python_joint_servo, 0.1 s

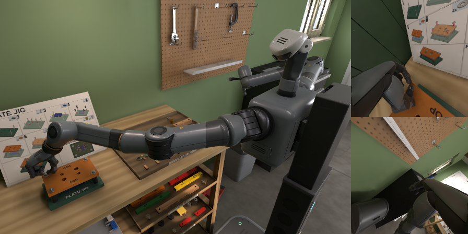R joints 45 104 -57 133 44 -98 105, 474 -470 140, -5 -36 -93, 49 -82 29, 96, tips 17 -13 122, 29 106 123, 6 107 125, -18 107 121. L joints 48 77 -50 45 64 -56 47, 568 774 76, -1 2 -100, -50 -87 -1, 4, tips 17 -32 108, 25 -61 109, 6 -44 74, -13 -40 67. Torso joints 626. Base. Camera -227 828 687, 64 -59 -49, -67 -74 1
right.servo_j([0.788, 1.821, -1.002, 2.323, 0.765, -1.706, 1.829])
right.gripper.move(0.096)
right.move_thumb(0.017, -0.013, 0.122)
right.move_index(0.029, 0.106, 0.123)
right.move_middle(0.006, 0.107, 0.125)
right.move_ring(-0.018, 0.107, 0.121)
left.servo_j([0.842, 1.348, -0.873, 0.787, 1.110, -0.984, 0.813])
left.gripper.move(0.004)
left.move_thumb(0.017, -0.032, 0.108)
left.move_index(0.025, -0.061, 0.109)
left.move_middle(0.006, -0.044, 0.074)
left.move_ring(-0.013, -0.040, 0.067)
torso.move(0.626)
base.move(0.000, 0.000, 0.000)

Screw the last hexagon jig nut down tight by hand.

right.servo_j([0.788, 1.822, -1.002, 2.324, 0.766, -1.706, 1.830])
right.move_index(0.029, 0.106, 0.124)
left.servo_j([0.826, 1.361, -0.866, 0.806, 1.116, -0.972, 0.809])
left.gripper.move(0.006)
left.move_thumb(0.017, -0.029, 0.108)
left.move_index(0.025, -0.064, 0.109)
left.move_ring(-0.013, -0.041, 0.067)
